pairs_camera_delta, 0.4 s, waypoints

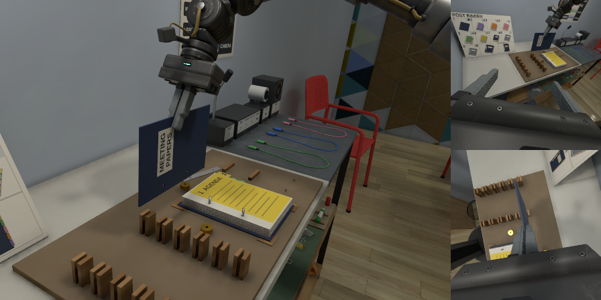R -94 -52 622, -32 95 -5, -87 -27 42, 3. L 89 95 82, -50 -1 86, 86 -5 50, 110. Base. Camera 419, 9 -92 -38

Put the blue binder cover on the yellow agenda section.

R: position x=+80 y=-27 z=+82 rotation rx=-19.9 ry=+15.8 rz=+0.2 grip=-3 | L: position x=+1 y=+0 z=+0 rotation rx=+0.0 ry=-0.1 rz=+0.0 | base forward=+0 left=+0 turn_left=+0.0
